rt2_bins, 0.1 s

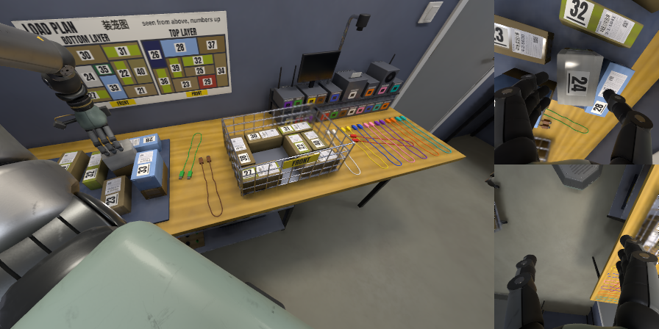R 438 -304 395, 0 0 -100, 48 88 0, 126, tips 0 -75 145, 23 74 147, 0 74 147, -23 74 147. L 316 732 171, 0 0 -100, 47 88 0, 86, tips 0 52 145, 23 -51 146, 0 -51 147, -23 -51 147. Base. Head 29 49. Camera 121 39 615, 58 32 -75, 48 -88 0

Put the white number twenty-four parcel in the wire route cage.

0 128 128 128 128 128 128 0 128 128 128 128 128 128 128 128 128 128 128 128 128 128 120 128 128 128 81 128 128 128 128 128 128 128 128 128 128 128 128 128 128 128 128 128
